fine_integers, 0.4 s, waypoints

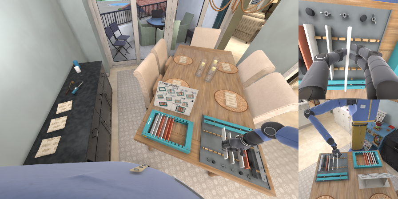R 559 -473 109, 1 6 -100, 1 100 6, 1, tips 0 -12 176, 15 11 178, -15 11 178. Base. Camera 128 17 975, 61 24 -76, 35 -94 -1
55856,-47295,10935,141,31332,901,95,0,-1228,17604,1517,1125,17771,-1517,1109,17776,0,0,0

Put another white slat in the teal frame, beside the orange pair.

55361,-39323,13626,148,31301,2975,0,0,764,16583,1517,-538,17022,-1517,-556,17023,-1,-5,-4
